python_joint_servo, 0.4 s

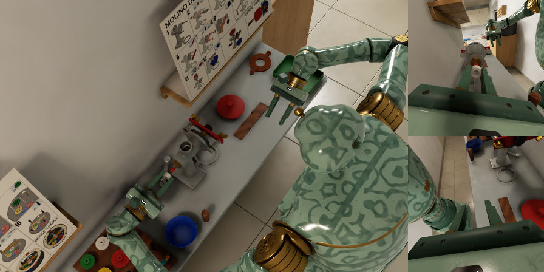R joints 39 76 -41 128 -82 64 -75, 369 -185 934, 0 79 -62, 100 0 0, 41. L joints 44 44 -33 76 -66 94 -139, 519 196 949, -2 -100 0, -93 2 -35, 22. Torso joints 270. Base. Camera -8 537 2315, 33 -34 -88, -79 -61 -7
right.servo_j([0.688, 1.320, -0.718, 2.237, -1.435, 1.111, -1.308])
right.gripper.move(0.041)
left.servo_j([0.772, 0.761, -0.578, 1.331, -1.157, 1.635, -2.419])
left.gripper.move(0.022)
torso.move(0.270)
base.move(0.000, 0.000, 0.000)

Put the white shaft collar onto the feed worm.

left.servo_j([0.761, 0.752, -0.574, 1.369, -1.159, 1.579, -2.370])
left.gripper.move(0.000)
